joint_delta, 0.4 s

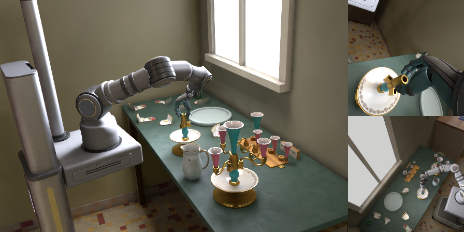R joints 47 64 67 92 -23 63 -90, 463 86 170, 0 0 -100, -30 95 0, 29, tips 13 18 104, 20 59 105, 6 60 105. Torso joints 566. Base. Camera -256 -1151 761, 44 81 -38, 86 -50 -7

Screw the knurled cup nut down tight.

R294582488266376863116499t500500500i500500500m500500500 B500500500
